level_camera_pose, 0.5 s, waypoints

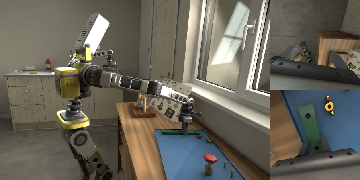R 335 528 1024, 0 100 0, 0 0 -100, 36. L -233 265 1659, 0 100 0, 100 0 1, 110. Base. Camera 546, 1 24 97, 100 -3 0
R584632506500600500500500400036 L442566665500600500600500501110 B500500500

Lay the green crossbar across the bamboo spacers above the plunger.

R584612509500600500500500400025 L442566665500600500600500500110
